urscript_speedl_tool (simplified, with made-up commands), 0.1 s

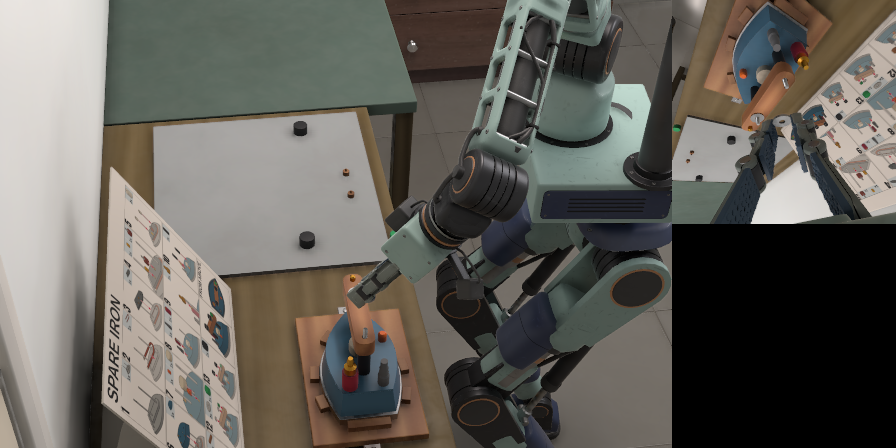R 48 1000 1000, -45 85 28, -58 -4 -81, 20. Base. Camera 1988, 0 66 75, 100 -1 0

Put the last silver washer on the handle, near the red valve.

speedl(in_tool([0.045, 0.039, 0.030, 0.04, -0.07, -0.23]), a=5)
rq_move(222)
set_base([0.000, 0.000, 0.00])
